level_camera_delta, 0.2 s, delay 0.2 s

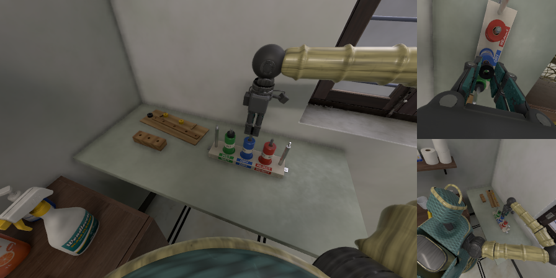R 165 386 467, 0 100 1, -37 1 -93, 28. Base. Head -13 44. Camera 1463, 0 69 72, 100 0 0

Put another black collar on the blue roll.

R500510501500500500497 B500500500
